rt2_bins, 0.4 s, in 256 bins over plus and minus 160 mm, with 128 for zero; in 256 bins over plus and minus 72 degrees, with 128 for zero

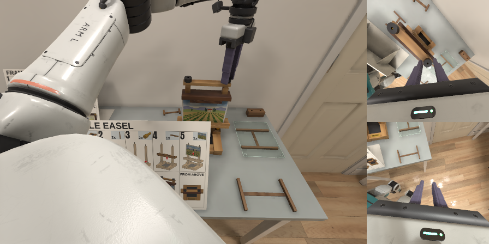R 347 -236 324, 32 14 -94, 39 -92 0, 28. L 586 303 309, 0 0 -100, 99 12 0, 36. Base. Head 46 43. Camera 128 59 557, 51 52 -68, 72 -70 0

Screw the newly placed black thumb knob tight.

0 128 128 128 128 128 128 200 128 128 128 128 128 201 184 128 128 128 128 128
